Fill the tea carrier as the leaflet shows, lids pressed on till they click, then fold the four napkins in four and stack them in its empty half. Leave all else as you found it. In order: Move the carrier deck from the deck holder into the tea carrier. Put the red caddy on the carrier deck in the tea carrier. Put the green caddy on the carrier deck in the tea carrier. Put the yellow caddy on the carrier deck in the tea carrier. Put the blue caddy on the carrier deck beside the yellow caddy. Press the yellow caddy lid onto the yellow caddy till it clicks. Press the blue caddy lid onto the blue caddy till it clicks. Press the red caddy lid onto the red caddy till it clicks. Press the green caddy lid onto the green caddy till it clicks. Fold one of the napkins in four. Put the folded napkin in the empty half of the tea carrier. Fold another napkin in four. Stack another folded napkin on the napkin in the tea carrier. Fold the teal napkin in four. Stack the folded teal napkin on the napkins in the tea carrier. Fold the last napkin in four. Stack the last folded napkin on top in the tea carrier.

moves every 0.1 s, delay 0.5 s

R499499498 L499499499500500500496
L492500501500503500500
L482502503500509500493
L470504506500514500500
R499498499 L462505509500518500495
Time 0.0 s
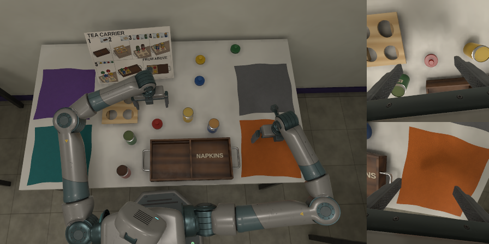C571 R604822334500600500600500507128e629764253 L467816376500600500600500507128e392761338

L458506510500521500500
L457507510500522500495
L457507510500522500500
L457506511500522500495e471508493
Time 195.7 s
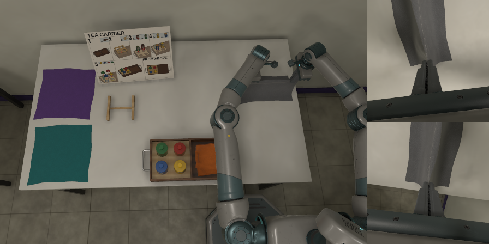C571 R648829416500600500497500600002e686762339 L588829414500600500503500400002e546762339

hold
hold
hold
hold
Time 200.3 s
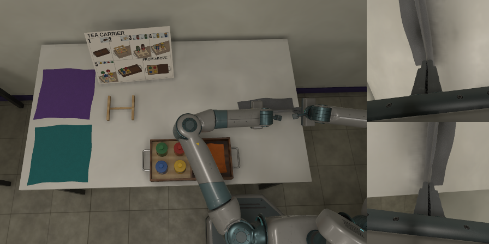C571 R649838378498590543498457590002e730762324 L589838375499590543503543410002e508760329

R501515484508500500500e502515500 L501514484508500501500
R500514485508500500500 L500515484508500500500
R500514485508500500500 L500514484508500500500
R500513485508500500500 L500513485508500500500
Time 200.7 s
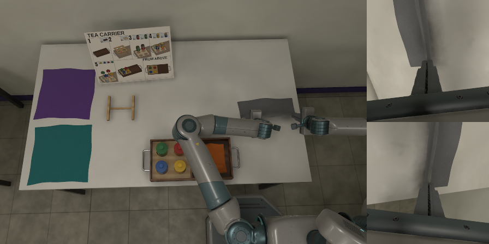C571 R649843373498585552498448585002e732767323 L589844370499586552503552415002e507765329

R500509489 L500509489
hold
hold
hold
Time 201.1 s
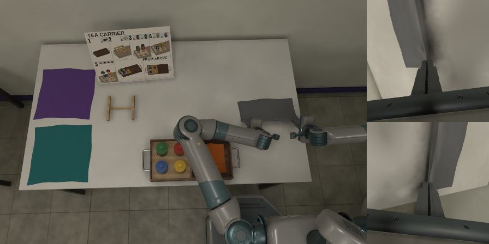C571 R649848368498580559498441580002e732771322 L589848365498580559502559420002e509770330

hold
hold
hold
L499499500
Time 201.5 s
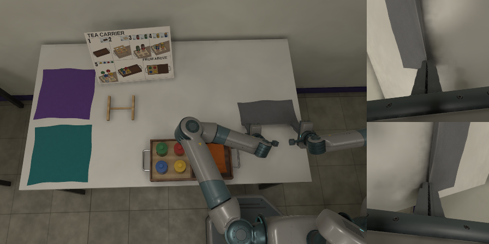C571 R649852365498577564498436577002e732776322 L589851362498577564503564423002e510775330

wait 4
R500497501501500500510 L500498501501500500508
R500496502501500500518 L500497503501500500518
R500495504 L500496504
R500496503500500500511 L500497503500500500510
R500495505 L500495505
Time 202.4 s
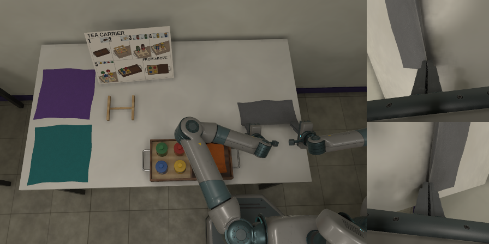C571 R649852365498577564498436577002e732777322 L589851362498577564502564423002e510775330

R500497503 L500497503
hold
hold
L499498500
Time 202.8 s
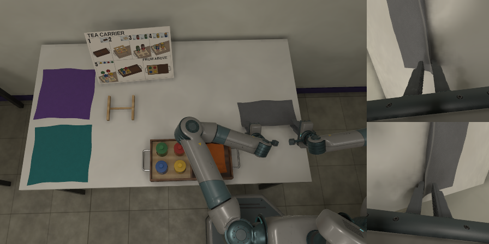C571 R649851366498576564498436576020e732776322 L589851363498576564502564424020e510775330

hold
hold
hold
R500497493 L500497494
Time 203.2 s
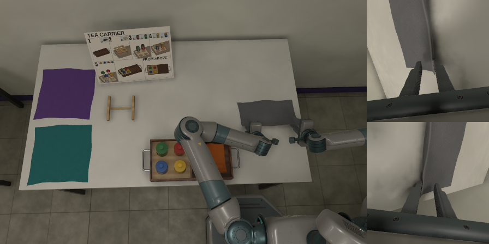C571 R650850367498577564498436576030e732775322 L589850365498577564502564424029e510774330

R500495488 L500495488
R500493483 L501494482
R500492480499500500500 L501492480499500500500e504494502
R500487479495500500500 L501487479496500500500
R501481479491500499500 L501481479491500500500
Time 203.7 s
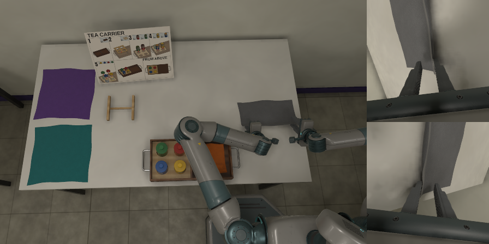C571 R650850367498577564498436576030e732775322 L589849365498576564503564424029e509774330

R501474481487500499500 L500474481487500500500
R501470482484500499500e502464497 L500470481484500500500
R500470483484500499500e501464497 L500469483483500500500
R500472485485500500500 L501472485485500499500
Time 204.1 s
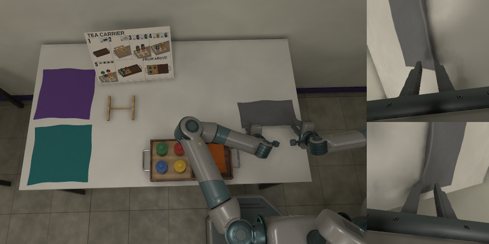C571 R650848363498577564498436577030e733775322 L589848361498577564503564424029e510773330

R499480488489500500500 L501481489489500499500
hold
L500495497
hold
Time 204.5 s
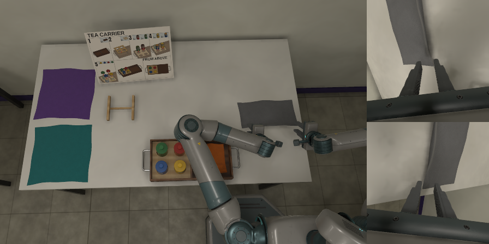C571 R650841357498584555497445584030e734767321 L589841355498584555502555416029e509766330

hold
hold
L503498503498494498503
L507498508496488497506
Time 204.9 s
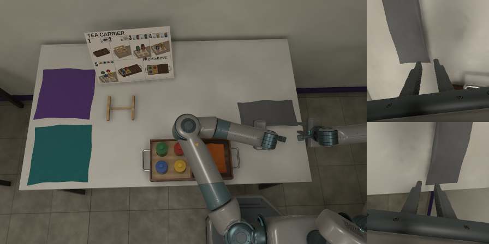C571 R650834353499590543497457590030e734759320 L589834351499590543503543410029e507759328

L510498513494483495500
L512498515494481494500
L512497516494480494500
L512497516494480494505
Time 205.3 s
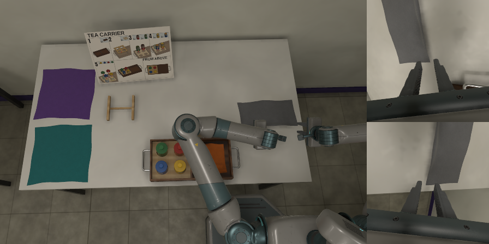C571 R650834353499591542497458591030e734759320 L589834351499591542503542409029e507758328

L513497516493480494500
L513497516493479493500
L513497516493479493500
L513498516494479494504
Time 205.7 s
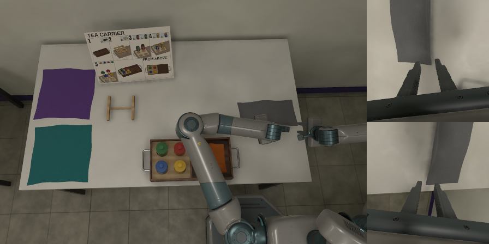C571 R650834353499591542497458591030e734759320 L593833355496593536521536409035e510759330

L513499516494479494500
L514500515495479494500
L513501514495479495500e518503506
L513501514495479495500
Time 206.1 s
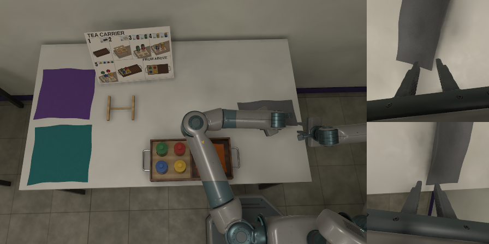C571 R650834353499591542497458591030e734759320 L597833361496596528544527414040e515761332

L514502514495478495500
L514503513495478496503
L514504512496478496500
L513505512496478497500
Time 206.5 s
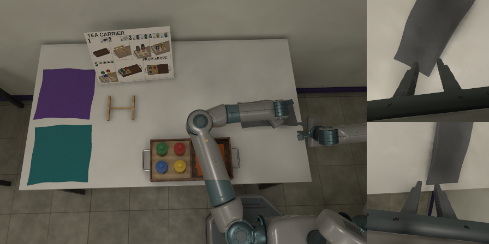C571 R650834353499591542497458591030e734759320 L601833366496598520565517426044e520763334

L514506511496478497500
L513508510496478497500
L514508510497478497500
L513509510497478498500
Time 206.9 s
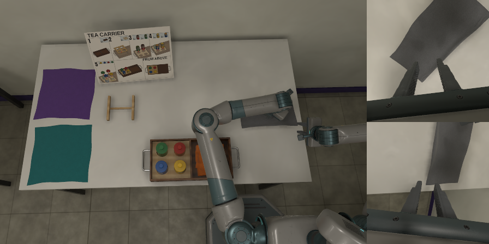C571 R650834353499591542497458591030e734759320 L606834370497599513581510443048e526764336

L514510509497478498500
L514511509497478498500
L513515509497478498500
L512519509497479498500e521513503
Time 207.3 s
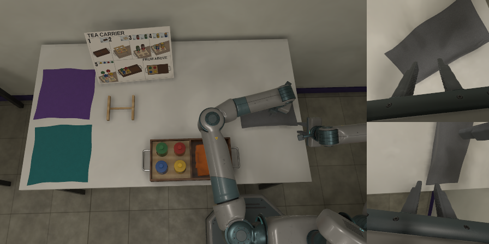C571 R650834353499591542497458591030e734759320 L610836374498600507593505464047e532766337

L509525506498485499500
L505528503499491499500
L502527501
L500523500
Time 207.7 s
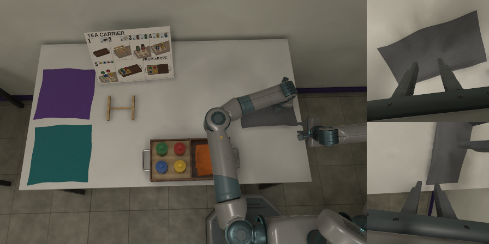C571 R650834353499591542497458591030e734759320 L615840378499600503599502488047e538770338

L500517500
L499513499
L499508499
hold
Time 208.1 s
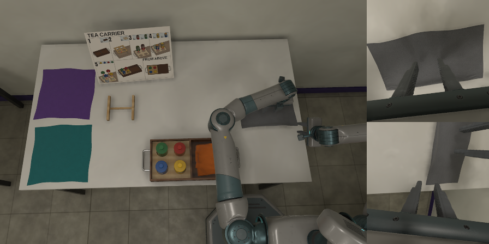C571 R650834353499591542497458591030e734758320 L618848380499600500600501504047e543774339

hold
hold
L499501499500500500493
hold
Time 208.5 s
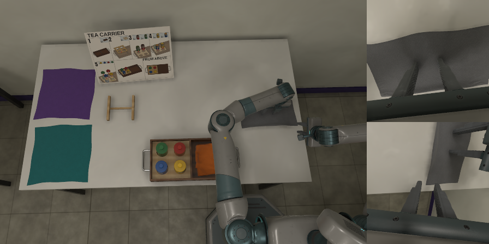C571 R650834353499591542497458591030e734758320 L618854380500600500600500505047e544778339

L499502499
hold
L499502498500500500493
hold
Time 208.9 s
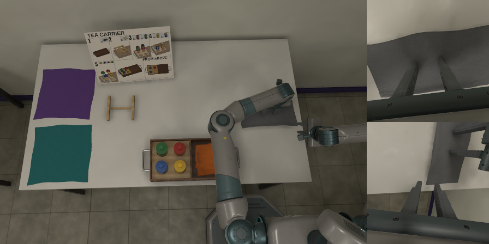C571 R650834353499591542497458591030e734758320 L618854380500600500600500505047e544779339

L499502498500500500493
hold
L499502499500500500493
hold
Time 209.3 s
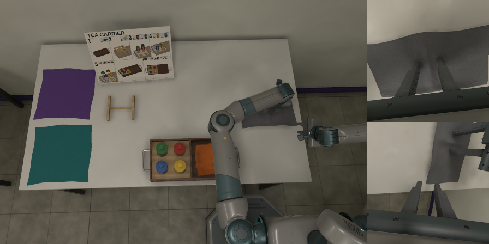C571 R650834353499591542497458591030e734759320 L618854380500600500600500505034e544779339

L499502499499500500493
hold
hold
L499502499500500500500
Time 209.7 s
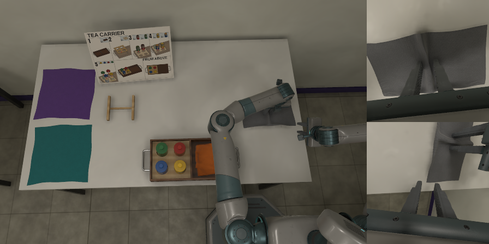C571 R650834353499591542497458591030e734759320 L618854380500600500600500505020e544779339

L499502499500500500494
hold
L499502498500500500495
L499502498500500500495
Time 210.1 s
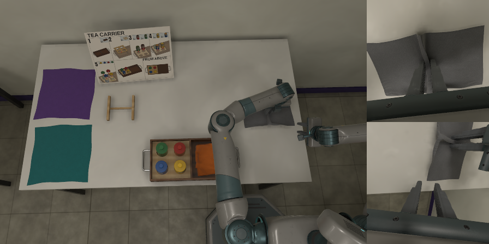C571 R650834353499591542497458591030e734759320 L618854380500600500600500505014e544779339

L498502498500500500495
hold
hold
hold
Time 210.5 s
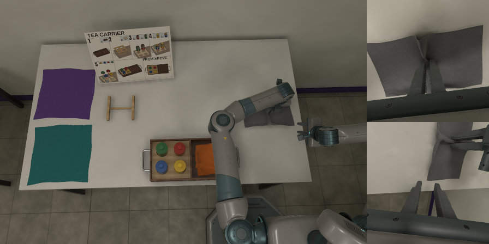C571 R650834353499591542497458591030e734759320 L618854380500600500600500505010e544779339

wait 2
L499501499
L499499499
L499495498
L499490498
L499484499
L499480499
L499476499e501485501
L499473499
L499469499
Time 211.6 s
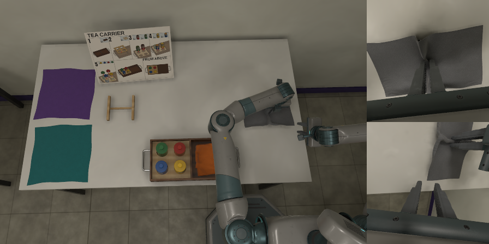C571 R650834353499591542497458591030e734759320 L618854380500600500600500505009e544779339

L499466499
L499467499
L499470499
L499479499
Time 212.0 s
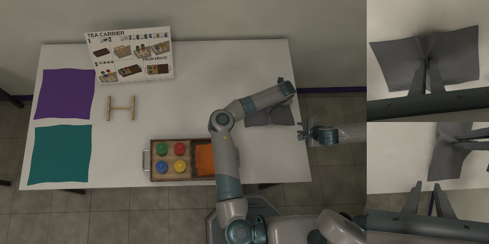C571 R650834353499591542497458591030e734758320 L618848380500600500600500505009e543776339

hold
hold
hold
hold
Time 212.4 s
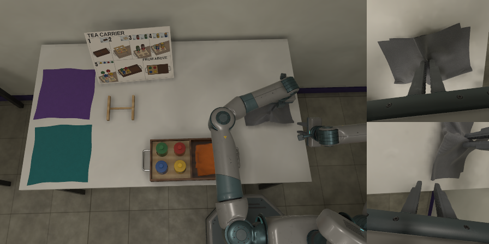C571 R650834353499591542497458591030e734759320 L618838380500600500600500505009e543770339

hold
hold
hold
hold
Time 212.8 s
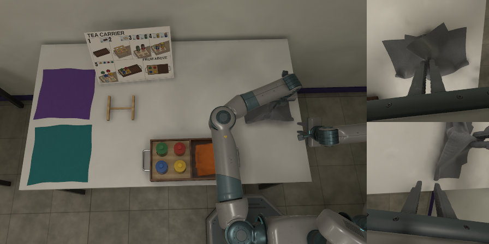C571 R650834353499591542497458591030e734759320 L618833380500600500600500505009e543767339

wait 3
L499508499
L499517499
L499526500
L499530501
L499531501e502516500
L499529500
L499519500
L499510499
